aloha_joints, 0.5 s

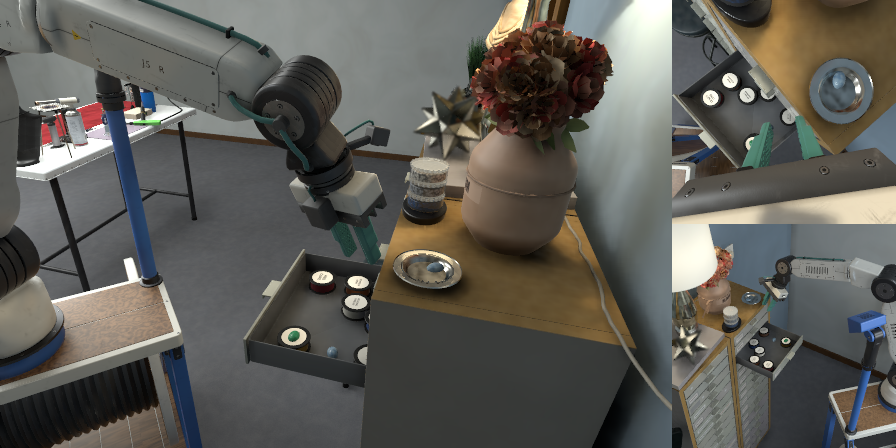R joints -45 16 89 17 58 -71, 655 473 201, 4 38 -92, 94 30 16, 32. Camera 1087 184 519, -76 44 -47, 49 87 2
[-0.793, 0.286, 1.559, 0.289, 1.004, -1.236, 0.30]

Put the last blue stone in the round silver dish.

[-0.835, 0.309, 1.638, 0.144, 1.028, -1.457, 0.30]
